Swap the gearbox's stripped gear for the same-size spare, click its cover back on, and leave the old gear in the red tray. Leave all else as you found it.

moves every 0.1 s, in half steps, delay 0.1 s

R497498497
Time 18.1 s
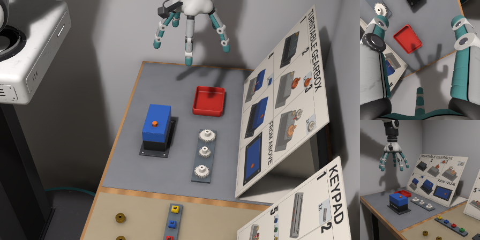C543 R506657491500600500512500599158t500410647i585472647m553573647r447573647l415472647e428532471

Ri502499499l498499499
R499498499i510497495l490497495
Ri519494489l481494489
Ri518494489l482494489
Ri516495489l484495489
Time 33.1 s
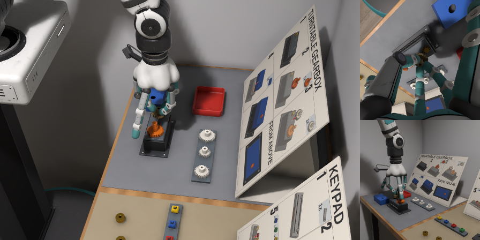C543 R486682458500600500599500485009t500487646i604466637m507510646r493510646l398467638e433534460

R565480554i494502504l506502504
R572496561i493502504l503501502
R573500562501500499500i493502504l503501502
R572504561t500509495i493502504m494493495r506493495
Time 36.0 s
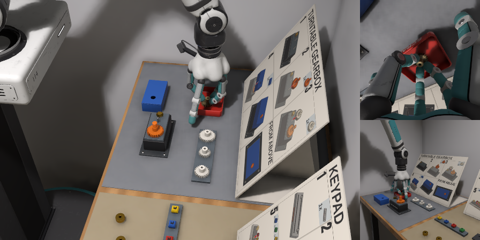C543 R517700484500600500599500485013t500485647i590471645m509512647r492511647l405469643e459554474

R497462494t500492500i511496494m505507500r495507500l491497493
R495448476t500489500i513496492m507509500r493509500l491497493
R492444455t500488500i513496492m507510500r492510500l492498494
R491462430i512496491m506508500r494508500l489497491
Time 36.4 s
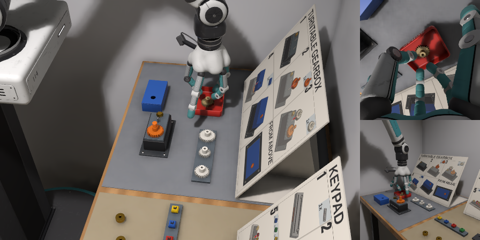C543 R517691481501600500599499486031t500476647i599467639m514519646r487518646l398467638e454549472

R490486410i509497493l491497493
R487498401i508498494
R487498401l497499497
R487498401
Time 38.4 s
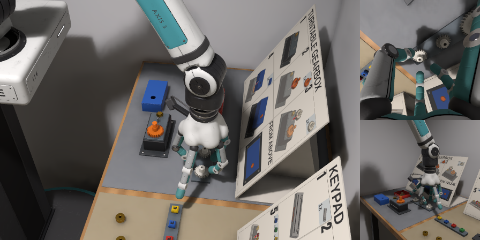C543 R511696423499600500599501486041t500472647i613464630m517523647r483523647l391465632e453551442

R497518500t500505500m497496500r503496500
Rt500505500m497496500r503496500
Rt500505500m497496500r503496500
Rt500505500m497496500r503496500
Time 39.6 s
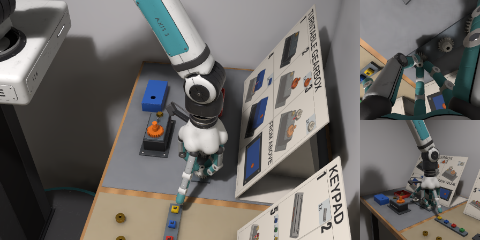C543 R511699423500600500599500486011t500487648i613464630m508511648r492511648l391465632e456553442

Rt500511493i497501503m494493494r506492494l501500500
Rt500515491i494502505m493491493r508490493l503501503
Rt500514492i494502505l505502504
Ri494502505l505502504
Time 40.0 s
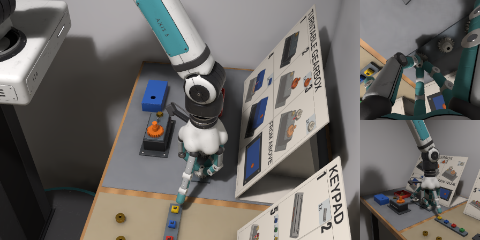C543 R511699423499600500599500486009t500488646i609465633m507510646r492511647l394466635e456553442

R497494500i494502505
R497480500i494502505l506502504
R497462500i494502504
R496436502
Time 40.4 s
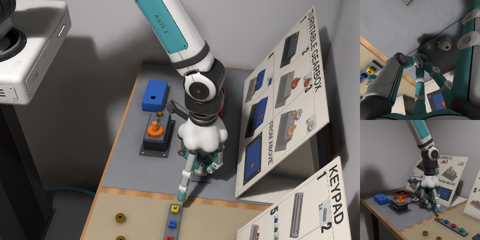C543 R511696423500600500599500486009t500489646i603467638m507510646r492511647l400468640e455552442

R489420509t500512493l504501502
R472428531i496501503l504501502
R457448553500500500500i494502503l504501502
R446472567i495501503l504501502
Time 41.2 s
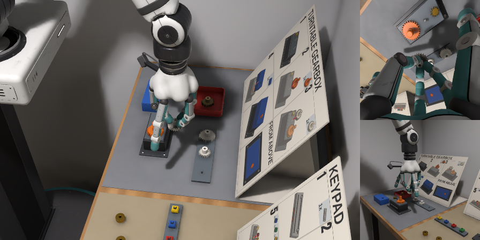C543 R494679444500600499599500485009t500489646i594469643m507510646r492511647l409470644e435535454

R446508562
R465518541
R482524519
R492518506
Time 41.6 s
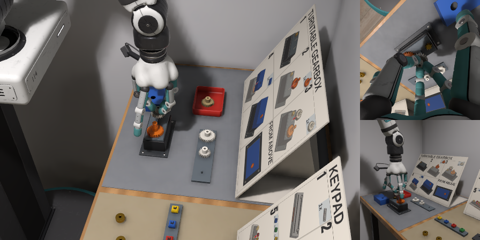C543 R484683456501600499599499485009t500489646i592470644m507510646r492511647l410470645e430533459

hold
hold
hold
R499500499501502501500
R501502499501506501500
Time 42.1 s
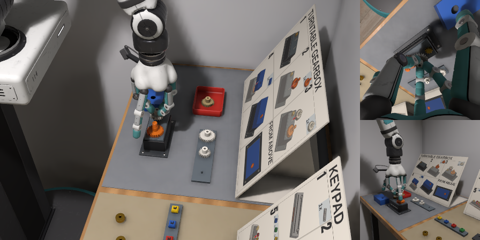C543 R484684456501600500599499486009t500489646i592470644m507510646r492511647l410470645e432534460

R501506499500506500500
R499508499
R497508500
R499508499
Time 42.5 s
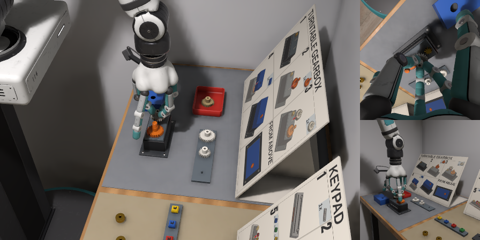C543 R484686456500600500598500482009t500489646i592470644m507510646r492511647l410470645e434535459

R499510499
R497510497
R497510497
R499508499
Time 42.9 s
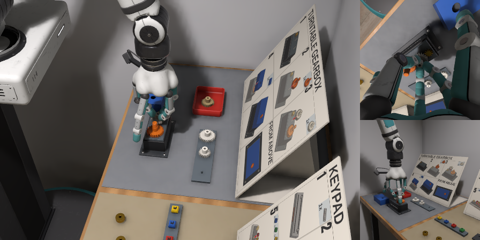C543 R484688456500600500598500482009t500489646i592470644m507510646r492511647l410470645e436536459

R499506499
R499504499
R499502499
Rr507489493l501501500
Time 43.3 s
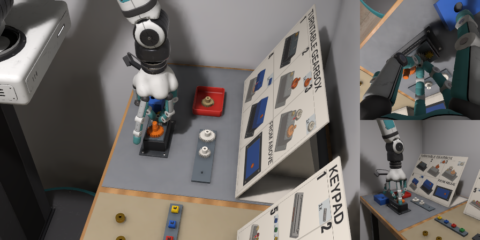C543 R484690456500600500598500482009t500488646i592470644m507510646r492511646l410470645e438537459

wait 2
Rt500506497m496495497r503495497
R497498497t500501500m500500501r501500500l499499500
Rt500499500m500501500r500501500
R499498499m500501500r500501500
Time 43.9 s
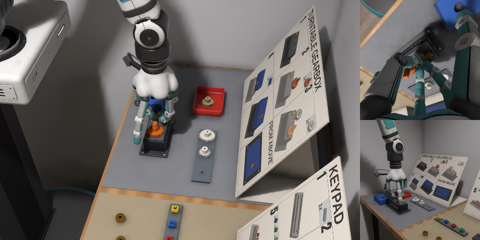C543 R484690456500600500598500482011t500487647i592470644m508510647r492512647l410471645e438537459

Rt500499499m500501499r499501499
R499494499t500499499m501501499
R497482497t500495499i501500499m503504499r497504499l499500499
R497470500t500490499i511497493m505507500r495506500l489496493
R496460507t500488500i513496492m506509500r493509500l484495490
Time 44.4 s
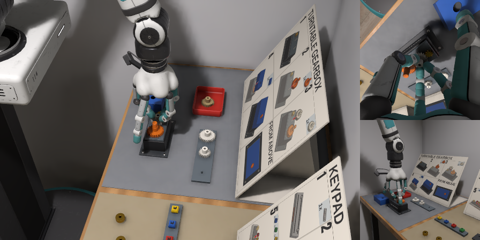C543 R485688456500600500598500482015t500485646i592470644m509512646r491513646l410470645e436536459

R496456516t500488501i513496491m507510501r493510501l487496492
R496468531t500489501i511496492m507510501r493510501l488497492
R495484544t500490501i505498496m507510501r493510501l491497493
R495494550500498500500t500489500m507510500r493510500
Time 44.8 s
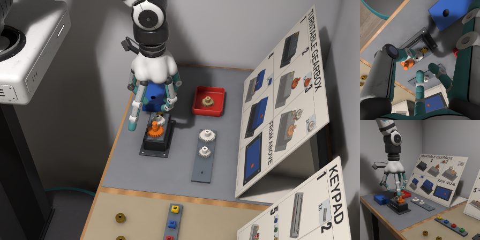C543 R484680460500600500598500482041t500471647i605466636m516522647r483523646l395466636e428532461

R495498550t500489500i504499497m507510500r492510500
R494500548t500488500i504499496m508510500r492510500l498499498
R494500548503498500500t500488500m508510500r492510500
R494500551t500489500i503499497m508510500r493510500l499500499
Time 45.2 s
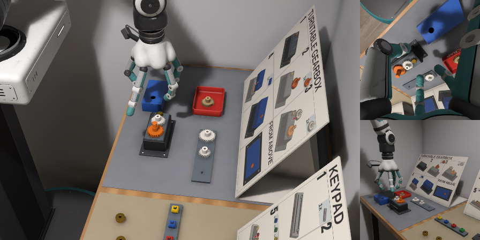C543 R483680472500600499599500483068t500457647i610464632m524533647r475535647l388464630e427532466

R495504550t500492500i503499498m505508500
R495514547500498500500
R495522541i503499497
R496532531
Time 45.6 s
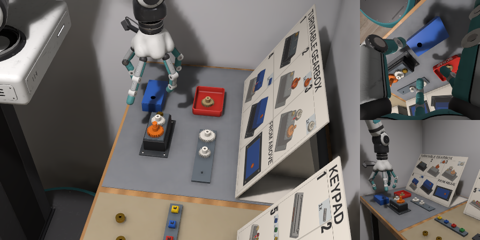C543 R482681483500600499599500484091t500446647i611464631m531543647r468544647l388463630e429533470

R497540521
R498542511
R497534503
R497518500
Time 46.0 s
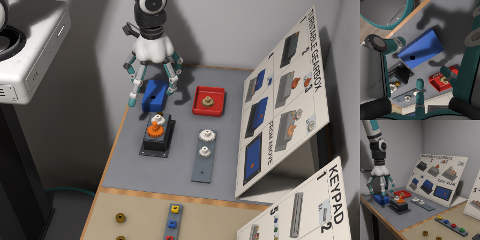C543 R482690489500600499599500485093t500446647i613463629m532544647r468544647l388463629e436537475

hold
hold
hold
R499510499t500502500m499498500r501499500
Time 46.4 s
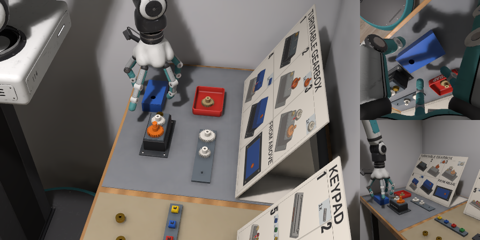C543 R481692489500600500599500485093t500446647i613463629m532544647r468544647l388463629e438538476

R500524500501498499500t500505500m497496500r503496500
R500530500t500505500
R499530499t500505500m497496500r503496500
R497526497t500506500m497495500r503496500
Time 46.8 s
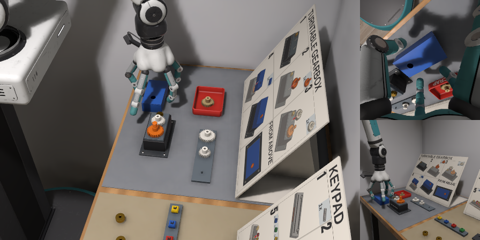C543 R482697489501600500599499486086t500449647i613463629m530541647r470542647l388463629e442541477

R499518499t500506500m497495500r503496500
R496508499t500506500m497495500r503496500
Rt500506500m496495500r503496500
Rt500506500m496495500r503495500
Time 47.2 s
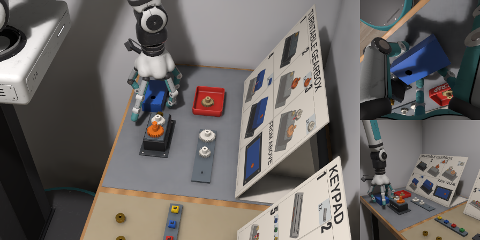C543 R482701489501600500599499486074t500456647i613463629m527536647r473538647l388463629e446544478

R499498499t500506500m496495500r503495500
Rt500506500m496495500r503495500
Rt500506500m496495500r503496500
Rt500501500m499499500r504496500
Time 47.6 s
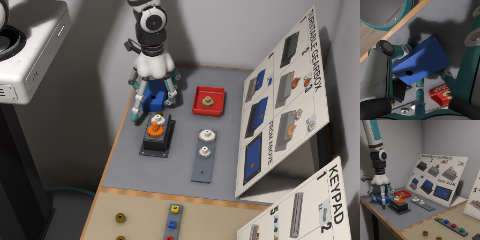C543 R482701489501600500599499486061t500463647i613463629m522531647r476532647l388463629e446544478

Rt500500499m500499499r504496500
Rt500515494i498501502m492488495r507490496l502501502
Rt500529486i494502505m485479489r512482490l505502505
Rt500538479m481473484r517475485l506502505
Rt500536479i494502505l506502505
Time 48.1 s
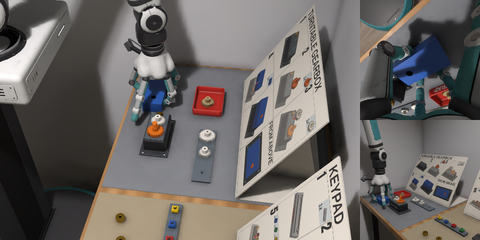C543 R482701489501600500599499486054t500465646i610464632m519529646r480529646l390464632e446544478

Rt500535480i494502505m484472485r515475486l506502505
Ri494502505l506502505
R499496499i494502504r514474486l506502505
R499480499i494502504
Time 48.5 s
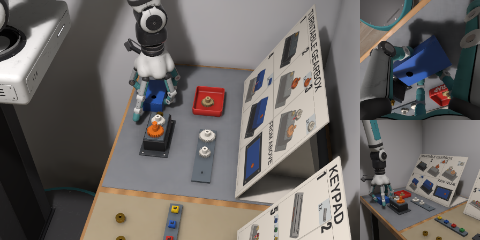C543 R482701489501600500599499486053t500466646i603467637m519530646r481530646l397467637e446544478

R499458499i494502504m485471485
R497432497501500501500i493502504
R498416493i493502504
R502414474
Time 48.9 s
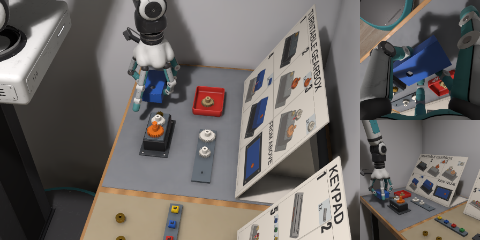C543 R482690489500600501599500486053t500466646i596469642m519529646r481529646l400468640e439538476

R502422450i495502502m486471484r513473485
R502450426500500503500
R505478409
R507492401500502503500
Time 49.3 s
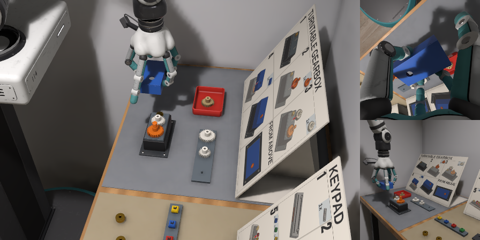C543 R482677477499600501599501486053t500466646i590471645m519529646r481529646l400468640e425531468

R507500401
R505518412m487470484r512473486
R502534426
R502540456
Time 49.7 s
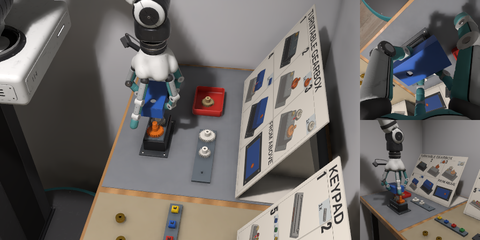C543 R484679457498600502599502485053t500466646i589471645m519529646r481529646l400468640e427531460

R501536484
R497520497
R497506500
hold
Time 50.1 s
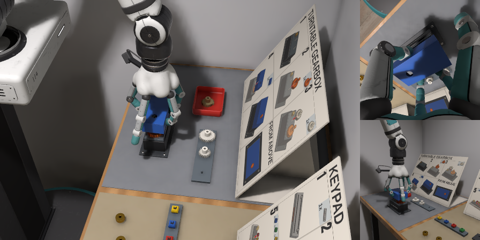C543 R485685453498600501599502485053t500466646i589471645m519529646r481529646l400468640e434535458

Rm488470484r511472486
R499500499
R499508499500502500500
R499518499
R499522499499502499500
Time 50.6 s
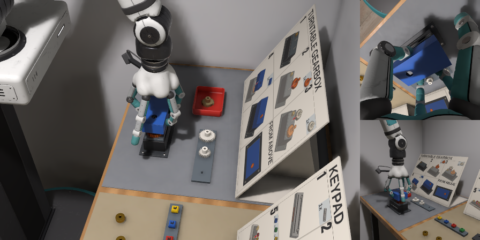C543 R485686453498600501599502484053t500466646i589471645m519529646r480529646l400468640e435535458

R497518500
R497514500500500500500m489470484r510472486
R499512499
R497514500
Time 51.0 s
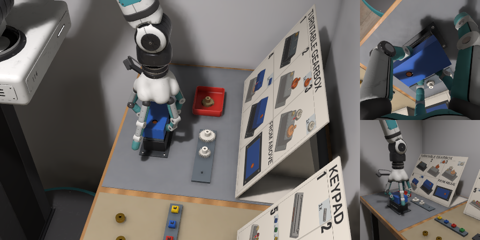C543 R485690453499600500599502484053t500466646i589471645m519529646r480529646l400468640e439537457

R497514500
Rm490470485r509473487
hold
hold
